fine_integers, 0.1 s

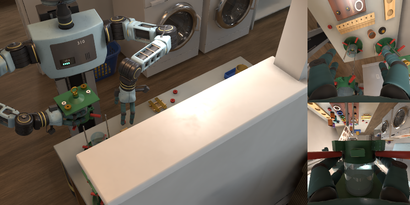R 401 -80 313, -16 96 -24, -99 -16 1, 70, tips 19 -42 131, 19 44 131, -19 39 131, -19 -39 132. L 479 90 299, -4 -18 -98, 99 -15 -1, 104, tips 18 60 131, 19 -60 131, -19 -60 131, -19 60 131. Base. Camera 1428 -197 1343, -64 29 -71, 42 91 -2
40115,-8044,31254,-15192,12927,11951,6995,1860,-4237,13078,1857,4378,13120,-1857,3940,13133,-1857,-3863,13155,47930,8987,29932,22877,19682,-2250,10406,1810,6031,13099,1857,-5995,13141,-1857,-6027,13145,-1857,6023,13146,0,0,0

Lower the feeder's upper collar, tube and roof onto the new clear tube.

40912,-5006,29498,-15152,12959,11883,5470,1760,-2928,12987,2157,2264,12999,-1557,2134,12978,-1557,-2160,13005,50319,13330,30224,25500,15685,-3250,10422,1815,6039,13098,1857,-6011,13139,-1857,-6026,13149,-1857,6021,13151,0,8,-1
